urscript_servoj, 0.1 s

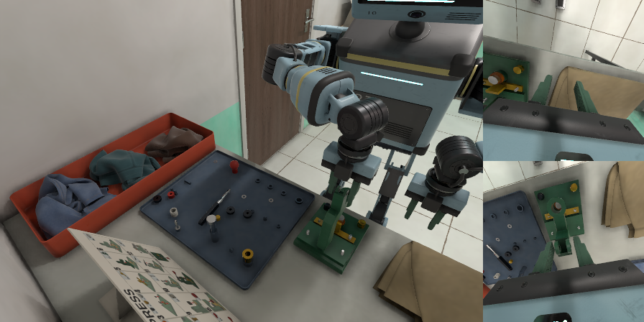R joints 128 3 -98 72 -77 87 -111, 537 31 211, 0 0 -100, 4 100 0, 38. L joints 119 51 -100 122 88 -82 69, 420 211 119, -1 0 -100, 4 100 0, 44. Torso joints 412. Base. Camera 1033 134 701, -59 -50 -64, -61 79 -5
servoj([2.2267, 0.0573, -1.7024, 1.2499, -1.3459, 1.5204, -1.9309]) # right
rq_move(167) # right
servoj([2.0781, 0.8826, -1.7532, 2.1294, 1.5323, -1.4317, 1.2013]) # left
rq_move(153) # left
set_torso([0.412])
set_base([0.000, 0.000, 0.0000])

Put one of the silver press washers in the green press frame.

servoj([2.2623, 0.0637, -1.6775, 1.2424, -1.3213, 1.5599, -1.9266]) # right
set_base([0.000, 0.000, 0.0004])
